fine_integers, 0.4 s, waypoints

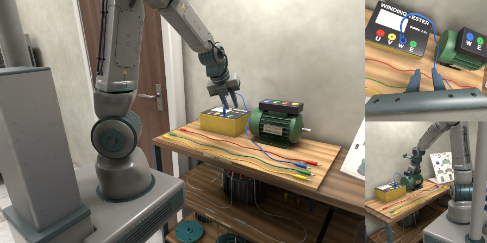R 511 -105 170, 46 -10 -88, 26 -93 24, 25. Camera -292 -500 406, 74 59 -31, 61 -79 -6
51142,-10481,16990,28453,4634,6679,2518

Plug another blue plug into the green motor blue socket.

49251,-16678,16630,27160,8371,2844,2518
